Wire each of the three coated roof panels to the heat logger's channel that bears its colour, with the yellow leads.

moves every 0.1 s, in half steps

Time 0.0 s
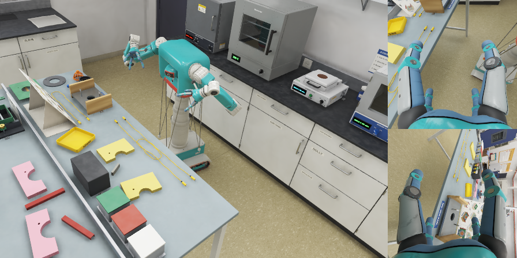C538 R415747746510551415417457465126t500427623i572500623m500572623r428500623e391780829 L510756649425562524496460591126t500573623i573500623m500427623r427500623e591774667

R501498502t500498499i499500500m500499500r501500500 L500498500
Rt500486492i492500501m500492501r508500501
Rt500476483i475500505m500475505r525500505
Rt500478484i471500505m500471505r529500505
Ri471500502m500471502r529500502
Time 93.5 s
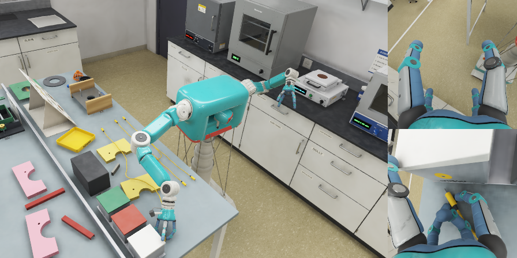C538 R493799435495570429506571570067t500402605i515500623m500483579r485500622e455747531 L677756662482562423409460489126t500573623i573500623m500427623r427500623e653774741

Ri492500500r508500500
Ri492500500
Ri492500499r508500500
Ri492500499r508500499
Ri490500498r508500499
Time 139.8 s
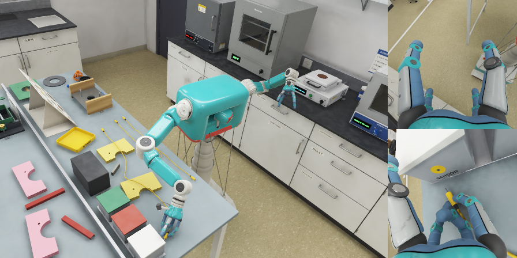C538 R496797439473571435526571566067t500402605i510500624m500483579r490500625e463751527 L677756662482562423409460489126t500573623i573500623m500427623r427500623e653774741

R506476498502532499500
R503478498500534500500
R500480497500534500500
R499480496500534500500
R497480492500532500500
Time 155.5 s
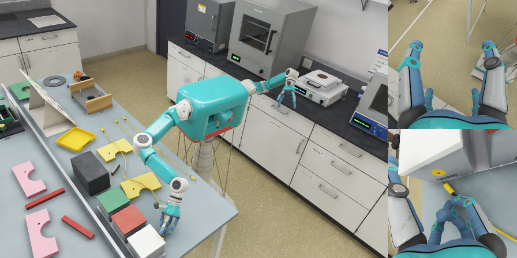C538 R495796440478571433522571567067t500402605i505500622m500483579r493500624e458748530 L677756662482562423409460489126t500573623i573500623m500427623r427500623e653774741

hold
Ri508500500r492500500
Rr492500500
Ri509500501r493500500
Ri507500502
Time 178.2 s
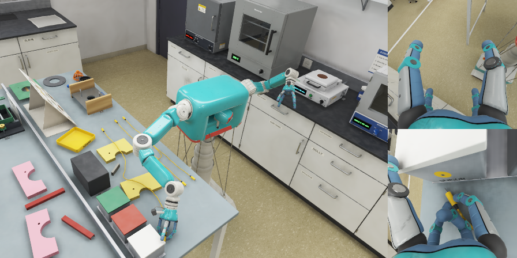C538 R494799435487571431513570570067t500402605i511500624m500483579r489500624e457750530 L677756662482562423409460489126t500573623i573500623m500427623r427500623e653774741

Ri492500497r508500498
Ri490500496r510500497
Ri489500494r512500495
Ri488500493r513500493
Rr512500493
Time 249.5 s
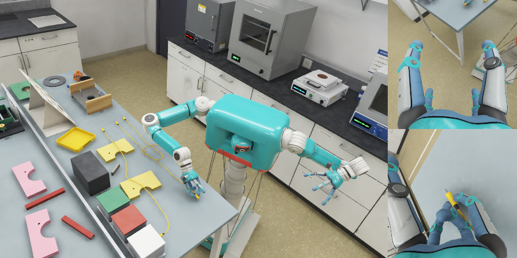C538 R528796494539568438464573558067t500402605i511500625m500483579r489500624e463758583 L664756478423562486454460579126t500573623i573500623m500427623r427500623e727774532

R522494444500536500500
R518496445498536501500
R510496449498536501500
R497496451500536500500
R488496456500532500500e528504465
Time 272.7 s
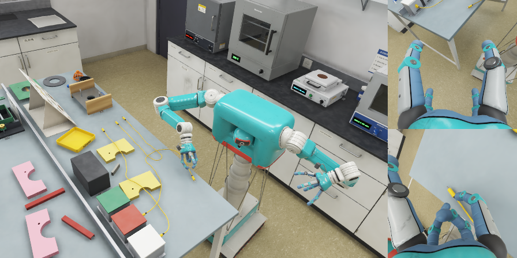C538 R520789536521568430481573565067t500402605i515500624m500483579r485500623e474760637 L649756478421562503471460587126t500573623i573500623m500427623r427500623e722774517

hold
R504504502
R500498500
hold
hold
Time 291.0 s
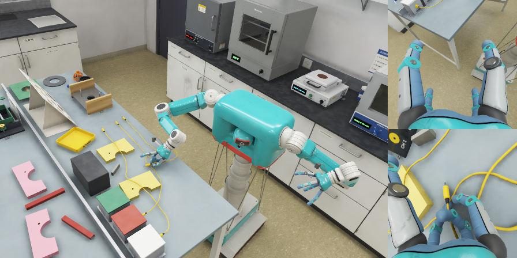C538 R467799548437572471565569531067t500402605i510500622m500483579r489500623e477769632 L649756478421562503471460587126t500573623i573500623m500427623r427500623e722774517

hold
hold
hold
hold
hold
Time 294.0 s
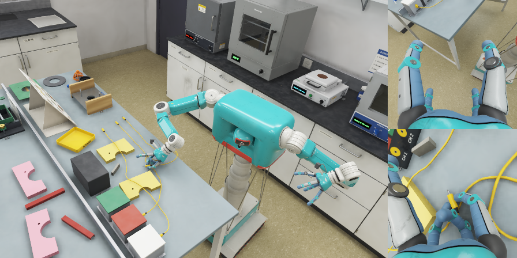C538 R462799545432569478566572522067t500402605i513500623m500483579r488500623e475763626 L649756478421562503471460587126t500573623i573500623m500427623r427500623e722774517

Ri498500500r502500500
Ri498500500r502500500
hold
Ri498500500r502500500
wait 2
R498496501
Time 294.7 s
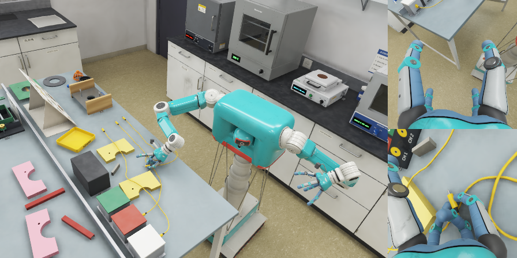C538 R462799545432569478566572522067t500402605i512500624m500483579r489500624e475763626 L650756478421562503471460587126t500573623i573500623m500427623r427500623e722774517

R498492501e498486497
R499490498r503500499e495478497
R500488500e495478497
R508492507
R513494513r503500499
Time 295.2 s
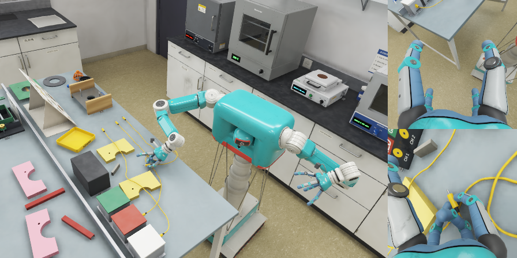C538 R463798546432570478566572521067t500402605i512500624m500483579r489500624e474759626 L649756478421562503471460587126t500573623i573500623m500427623r427500623e722774517

R510498510
R504500505
hold
hold
hold
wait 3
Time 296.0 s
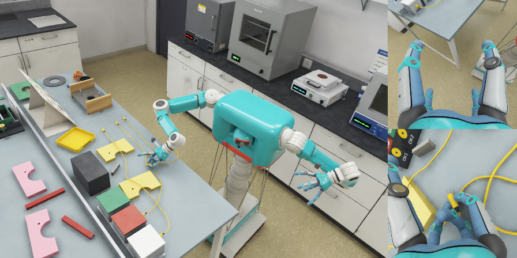C538 R464798547432570478566572521067t500402605i512500624m500483579r490500624e474760627 L649756478421562503471460587126t500573623i573500623m500427623r427500623e722774517

R501500502
hold
hold
R502498499
hold
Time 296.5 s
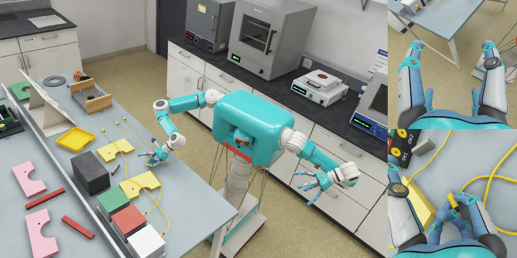C538 R464798546432569478566572521067t500402605i512500624m500483579r490500624e474760627 L649756478421562503471460587126t500573623i573500623m500427623r427500623e722774517

hold
Ri502500500r498500500
hold
Ri502500500
Ri502500500r498500500
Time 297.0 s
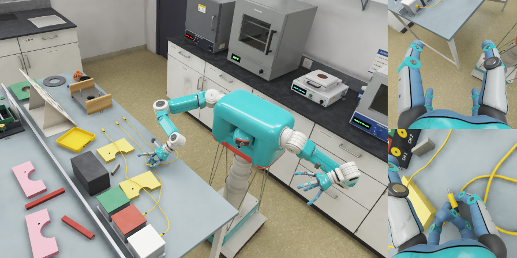C538 R464798546432569478566572521067t500402605i514500624m500483579r488500624e474760627 L649756478421562503471460587126t500573623i573500623m500427623r427500623e722774517

Ri502500500r498500500
Ri502500500r498500500
Rr498500500
Ri500500499r498500500
hold
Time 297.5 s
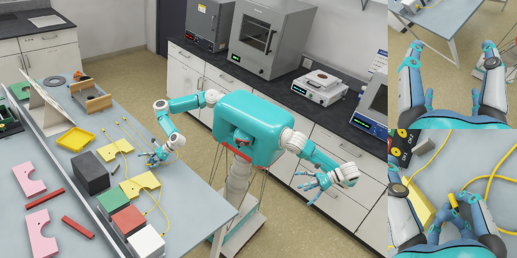C538 R464798546432569478566572521067t500402605i516500624m500483579r485500624e474760627 L649756478421562503471460587126t500573623i573500623m500427623r427500623e722774517

Ri499500499
hold
Rr500500499
R501496502
R510496503e500494497
R518496506e499488496
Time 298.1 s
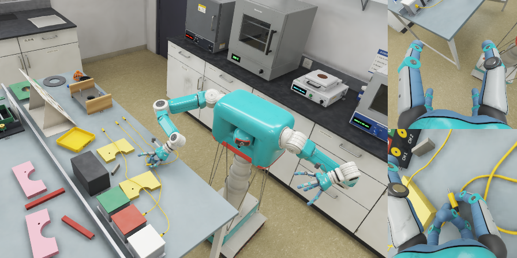C538 R464798547432570478566572521067t500402605i515500623m500483579r485500623e474759626 L649756478421562503471460587126t500573623i573500623m500427623r427500623e722774517

R521496507503500495500e496484498
R517496505504498489500e496484498
R510496503e497488500
R504500502
hold
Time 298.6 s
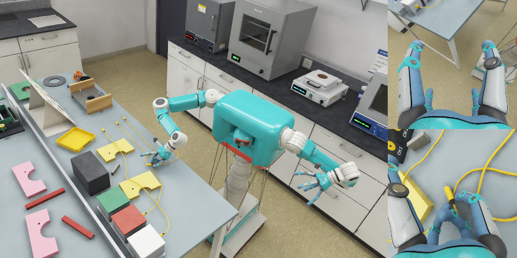C538 R468798548435573478569568523067t500402605i515500623m500483579r485500623e474756626 L649756478421562503471460587126t500573623i573500623m500427623r427500623e722774517

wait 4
R500500500
hold
R500500500
hold
hold
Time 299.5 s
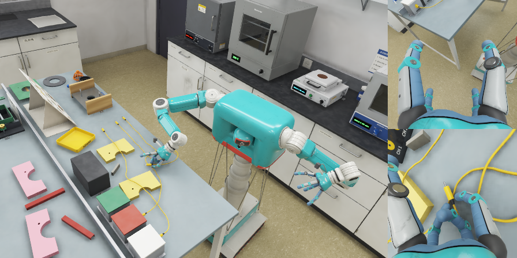C538 R468799547435573478569568523067t500402605i515500623m500483579r485500623e474756626 L649756478421562503471460587126t500573623i573500623m500427623r427500623e722774517

R500498500
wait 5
Ri491500499r508500500
hold
Ri491500499r509500499
hold
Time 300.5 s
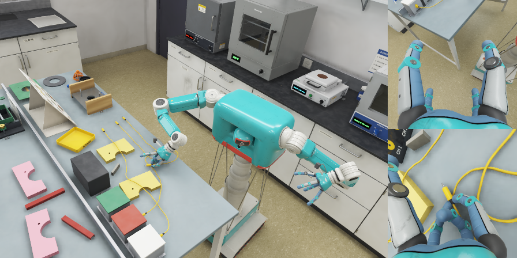C538 R468799547435573478569568523067t500402605i509500623m500483579r491500624e474757626 L649756478421562503471460587126t500573623i573500623m500427623r427500623e722774517

Ri494500498r507500497
Ri491500497r510500496
Ri489500495r513500494
Ri487500492r515500492
Ri486500491r517500490
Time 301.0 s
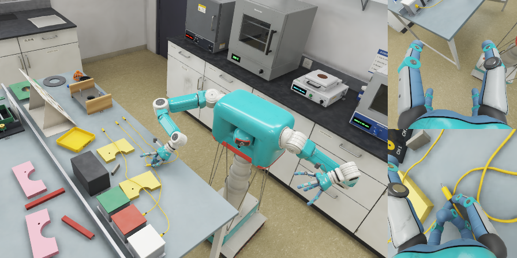C538 R468799547435573478569568523067t500402605i508500624m500483579r492500624e474757626 L649756478421562503471460587126t500573623i573500623m500427623r427500623e722774517

hold
hold
R501494502
R500488500
R489478493500498500500
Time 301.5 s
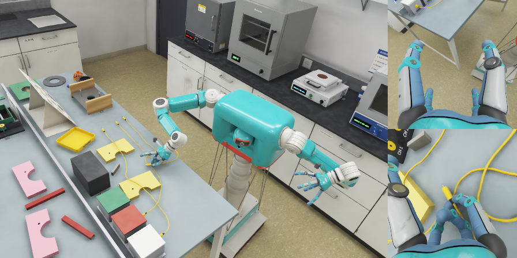C538 R468798547435573478569568523067t500402605i508500624m500483579r493500624e474756626 L649756478421562503471460587126t500573623i573500623m500427623r427500623e722774517

R475470487500494500500
R456468479500486500500
R442470474500478500500
R433472469500470500500
R430478469500468500500
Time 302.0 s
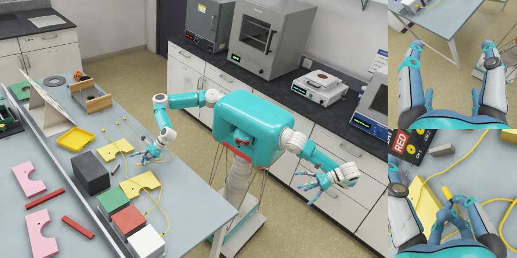C538 R455791541440573469565568534067t500402605i508500624m500483579r493500624e472751629 L649756478421562503471460587126t500573623i573500623m500427623r427500623e722774517

R427486466500468500500
R425490462500468500500
R425494460498476501500
R429496459498486501500
R436500461500492500500
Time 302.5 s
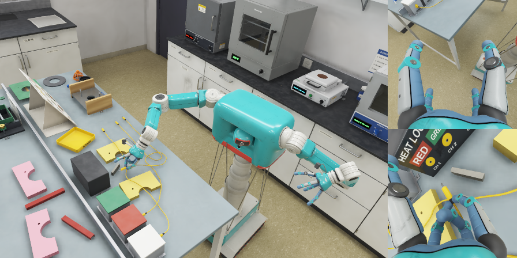C538 R436789531448573456555568548067t500402605i508500624m500483579r493500624e473749627 L649756478421562503471460587126t500573623i573500623m500427623r427500623e722774517

R447502465
R459504474
R471502479
R484500490
hold
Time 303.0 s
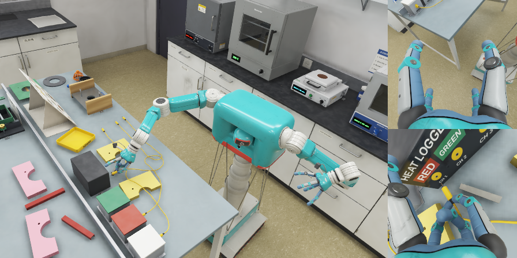C538 R425790524449573455555568549067t500402605i508500624m500483579r493500624e475750618 L649756478421562503471460587126t500573623i573500623m500427623r427500623e722774517

hold
hold
hold
R495496497
R490496490
R488496484
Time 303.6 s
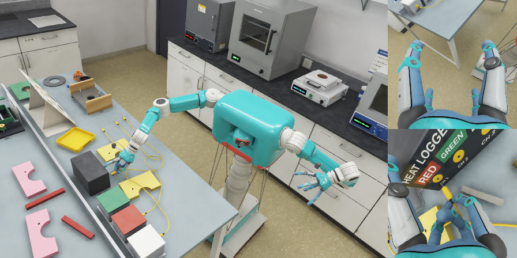C538 R424790523449573455555568549067t500402605i508500624m500483579r493500624e475750616 L649756478421562503471460587126t500573623i573500623m500427623r427500623e722774517

R487496487
R492496493
hold
hold
R497496500
R494496499
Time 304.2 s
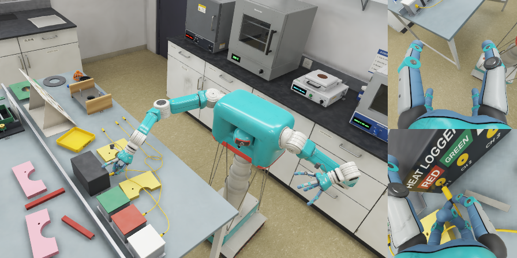C538 R422789521449573455555568549067t500402605i508500624m500483579r493500624e476750613 L649756478421562503471460587126t500573623i573500623m500427623r427500623e722774517

R495496497
R498498497
R499498498
hold
hold
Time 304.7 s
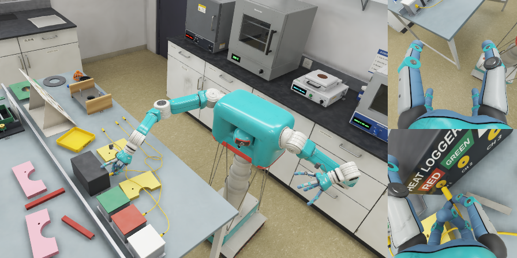C538 R421789521449573455555568549067t500402605i508500624m500483579r493500624e476750612 L649756478421562503471460587126t500573623i573500623m500427623r427500623e722774517

hold
hold
R497496500
R495496497
R495498494
R493498495
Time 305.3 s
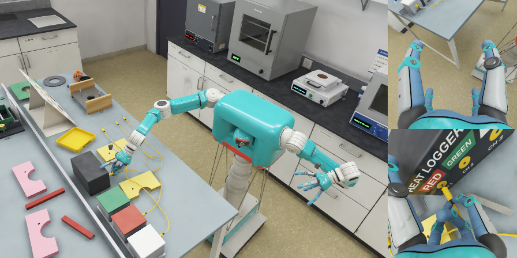C538 R421789520449573455555568549067t500402605i508500623m500483579r493500623e477750611 L650756478421562503471460587126t500573623i573500623m500427623r427500623e722774517

R491496495
R491496492
hold
Ri496500498r502500498
Ri493500497r503500497
Ri491500495r504500496
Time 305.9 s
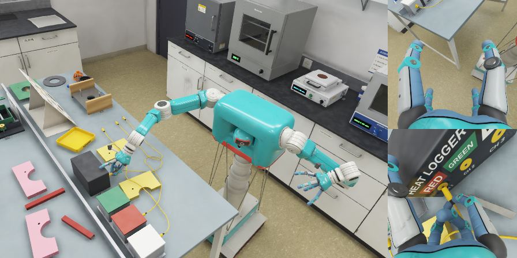C538 R420789520449573455555568549067t500402605i508500623m500483579r492500623e477750610 L650756478421562503471460587126t500573623i573500623m500427623r427500623e722774517

Ri488500494r508500495
Ri487500493r511500494
Ri486500492r514500493
hold
hold
R495498497
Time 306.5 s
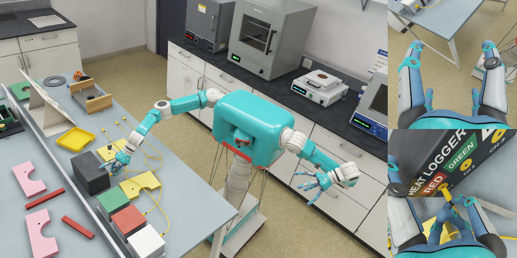C538 R420789519449573455555568549067t500402605i506500623m500483579r491500623e477750610 L650756478421562503471460587126t500573623i573500623m500427623r427500623e722774517

R493498495
R492498493
R491498492i499500500r505500499
R488498491i498500500r508500498
R488496491i498500499r511500496
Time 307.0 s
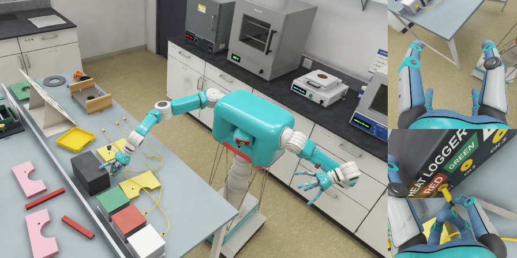C538 R419789519449574455555568549067t500402605i507500623m500483579r491500624e478750608 L650756479421562503471460587126t500573623i573500623m500427623r427500623e722774517

R487498490r513500495
R490500490r515500493
R489498493i496500499r515500491
R487500493
hold
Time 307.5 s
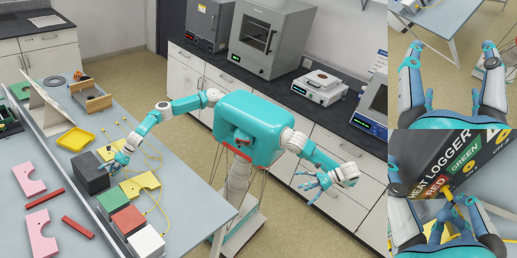C538 R419789518449574455555568549067t500402605i510500624m500483579r495500623e478750607 L650756479421562503471460587126t500573623i573500623m500427623r427500623e722774517

Ri496500499
hold
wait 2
R490498497
R496498501i497500499
R497498502
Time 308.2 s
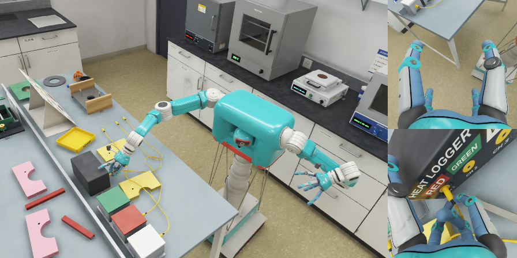C538 R419789518449573455555568549067t500402605i510500624m500483579r495500623e478750608 L650756478421562503471460587126t500573623i573500623m500427623r427500623e722774517

R499498506
R501498507
R501498507r510500494
R502498506r507500495
Rr505500496
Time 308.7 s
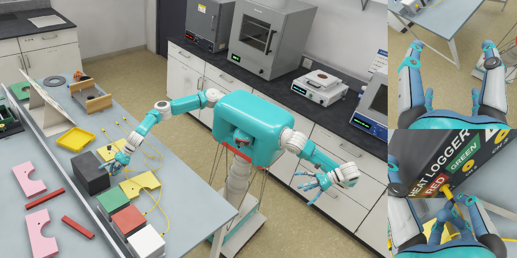C538 R419789519449573455554568549067t500402605i511500624m500483579r495500623e477750609 L649756478421562503471460587126t500573623i573500623m500427623r427500623e722774517

Rr504500497
Rr503500498
Rr503500498
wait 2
Ri506500500r492500500
Ri508500500
Ri508500500r492500500
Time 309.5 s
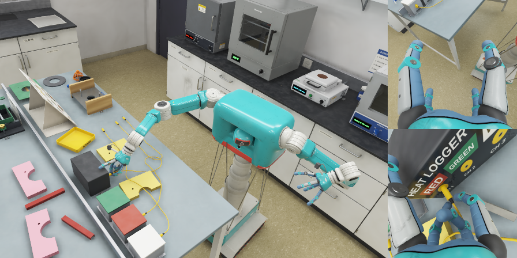C538 R419789519449573455555568549067t500402605i515500624m500483579r488500622e477750609 L649756478421562503471460587126t500573623i573500623m500427623r427500623e722774517

Ri503500500r493500500
Ri499500500r497500501
Rr499500501
Rr501500501
Ri499500499
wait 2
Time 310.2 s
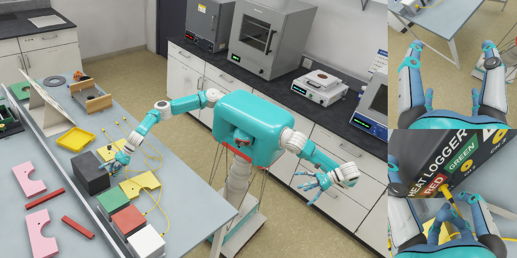C538 R419789519449573455555568549067t500402605i515500623m500483579r485500623e477750609 L649756478421562503471460587126t500573623i573500623m500427623r427500623e722774517

R507476509
R516456523
R523444546
R526446566500502500500e476466580
R525454584500512500500
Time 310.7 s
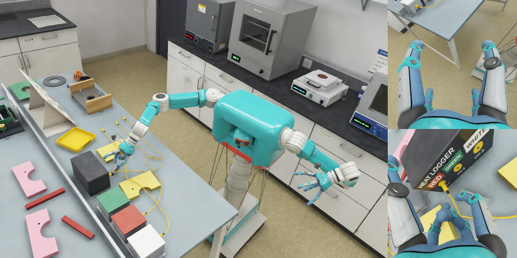C538 R424778530448573456555568548067t500402605i515500623m500483579r485500623e473745621 L649756478421562503471460587126t500573623i573500623m500427623r427500623e722774517

R522464592500524500500
R515476590498530501500
R507484583498534501500
R502490577500536500500
R498492572501536502500
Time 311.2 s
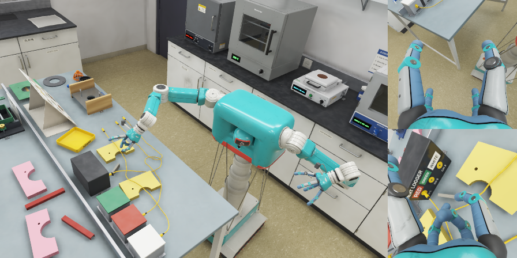C538 R427774553437572472566569529067t500402605i515500623m500483579r485500623e471740639 L649756478421562503471460587126t500573623i573500623m500427623r427500623e722774517

R495494568501536502500
R492496565500536503500
R493496562500534503500
R491498563501534502500
R490498561500536500500
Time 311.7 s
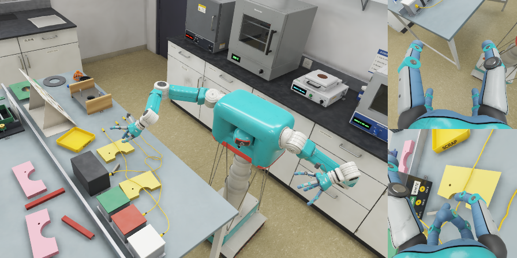C538 R425774571430571494571570506067t500402605i515500623m500483579r485500623e472738646 L649756478421562503471460587126t500573623i573500623m500427623r427500623e722774517

R487500558500536500500
R488502555501536502500
R487502558501536502500
R486502560501536502500
R484504558501534502500
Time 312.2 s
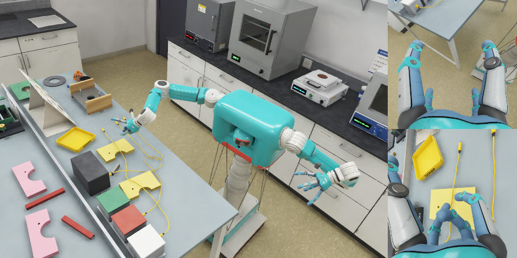C538 R421775587431571517568571483067t500402605i515500623m500483579r485500623e472738649 L649756478421562503471460587126t500573623i573500623m500427623r427500623e722774517

R484506558501534502500
R483508559501536502500
R481508560501536502500
R481510560501536502500
R479514564501536502500
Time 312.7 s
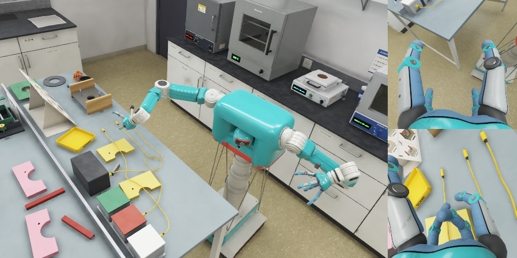C538 R417778602439570537560572464067t500402605i515500623m500483579r485500623e473739651 L649756478421562503471460587126t500573623i573500623m500427623r427500623e722774517

R478518566502534503500e502502509
R476522570502534503500
R473526572501534502500
R473532569500530500500
R475532563501522502500
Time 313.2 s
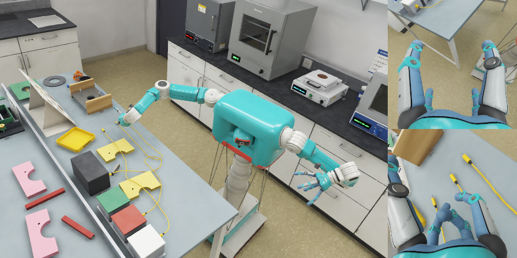C538 R410786622453569556544573447067t500402605i515500623m500483579r485500623e473741654 L649756478421562503471460587126t500573623i573500623m500427623r427500623e722774518

R480530552501512502500
R486524537500504500500
R492512519
hold
R500498500
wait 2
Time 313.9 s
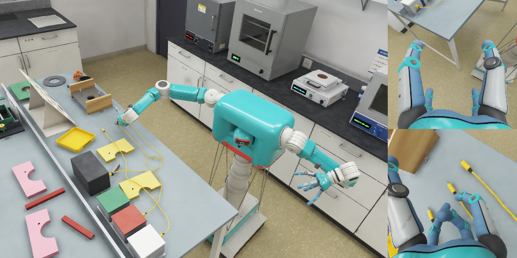C538 R407790629455568558542573446067t500402605i515500623m500483579r485500623e474743656 L649756478421562503471460587126t500573623i573500623m500427623r427500623e722774518

R490512516500498500500
R478526530500496500500
R478530533
R484524522500498500500
R493512511
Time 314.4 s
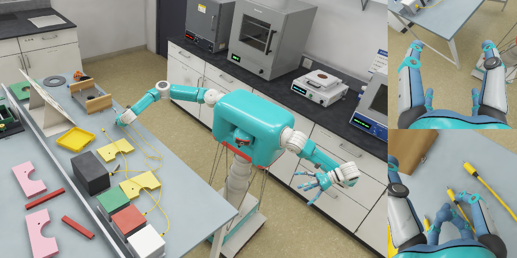C538 R403796634454568557543573447067t500402605i515500623m500483579r485500623e474745658 L649756478421562503471460587126t500573623i573500623m500427623r427500623e722774518

hold
hold
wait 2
R497502505
R493506508
R493510508
